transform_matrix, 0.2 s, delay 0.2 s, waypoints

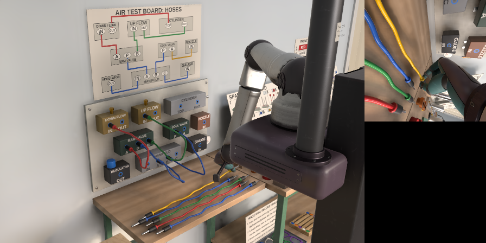R 498 -261 883, 1 -70 -71, 100 1 0, 3, tips 15 33 124, 16 58 126, 6 45 63, -10 42 57, -22 42 51. Base. Camera -405 790 1604, 71 -61 -35, -66 -75 0
matrix: -0.010 1.000 0.010 0.498 0.711 0.014 -0.703 -0.261 -0.703 0.000 -0.711 0.883; gripper: 0.003; thumb: 0.015 0.033 0.124; index: 0.016 0.058 0.126; middle: 0.006 0.045 0.063; ring: -0.010 0.042 0.057; little: -0.022 0.042 0.051
base: 0.000 0.000 0.000

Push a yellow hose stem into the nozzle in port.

matrix: -0.019 1.000 0.013 0.498 0.706 0.023 -0.708 -0.262 -0.708 -0.005 -0.706 0.890; gripper: 0.000; thumb: 0.016 0.043 0.122; index: 0.017 0.049 0.123; ring: -0.010 0.043 0.056; little: -0.021 0.041 0.052
